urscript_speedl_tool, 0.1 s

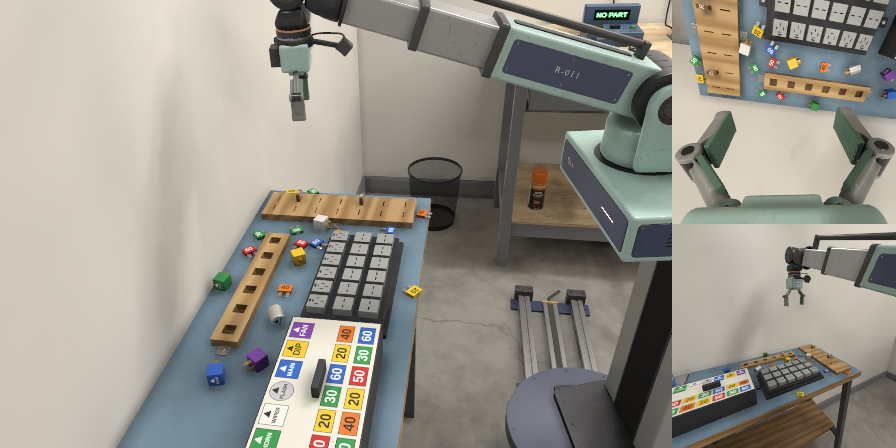R -93 417 1058, 0 100 0, -2 0 -100, 96. Base. Camera 1588, -3 54 84, 100 6 0

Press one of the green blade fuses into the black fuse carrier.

speedl(in_tool([0.000, 0.000, 0.000, 0.00, 0.00, 0.00]), a=5)
rq_move(0)
set_base([-0.044, -0.229, 0.09])
